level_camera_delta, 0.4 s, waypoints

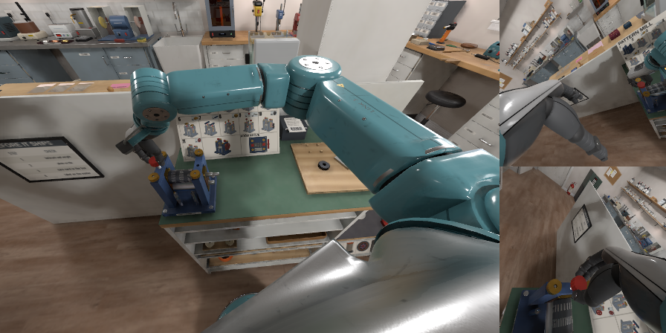R -262 328 321, 0 100 0, -86 0 51, 24, tips 11 27 124, 24 65 125, 6 67 125. L -375 58 110, 0 100 0, 50 0 -87, 96, tips 15 12 123, 21 -106 124, 4 -106 125. Base. Head -30 48. Camera 1380, 0 74 67, 100 0 0

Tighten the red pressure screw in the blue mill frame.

R500500500500497500503t501499500i500502500m500502500 L500500500 B500500500
